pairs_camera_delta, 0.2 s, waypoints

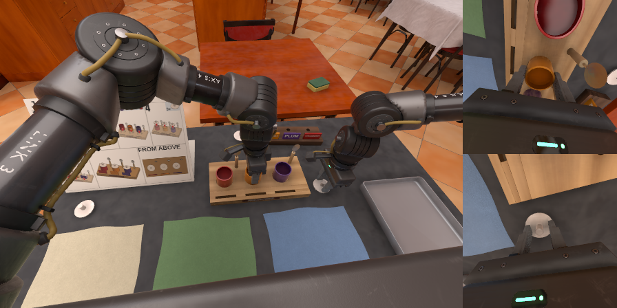R 305 96 634, 0 61 79, -10 -79 60, 34. L 70 58 615, 5 60 80, -10 -79 60, 53. Base. Head -7 53. Camera 586, 0 -61 -80

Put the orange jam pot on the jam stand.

R: position x=+0 y=+0 z=+0 | L: position x=+0 y=+1 z=+1 rotation rx=+0.1 ry=+0.0 rz=+0.0 grip=+17 | base forward=+0 left=+0 turn_left=+0.0
